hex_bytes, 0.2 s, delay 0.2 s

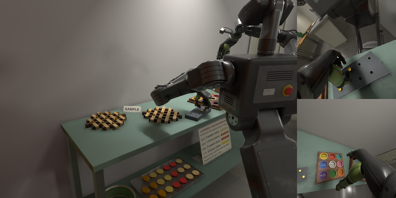R 478 156 1261, 0 100 1, -22 -1 98, 96, tips 15 -12 123, 21 106 124, 4 106 125, -13 107 122, -28 104 102. L 331 441 1116, -1 100 0, -79 -1 62, 14, tips 17 -26 106, 17 -67 108, 6 -44 74, -10 -41 66, -21 -40 59. Base. Camera 484, 0 32 95, 100 0 0

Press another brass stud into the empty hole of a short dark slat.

8008008008008008000008008008008008008008008008008008008008008008007E37EE840800800800DA5800800800800800800800800800800800800800800800800800800
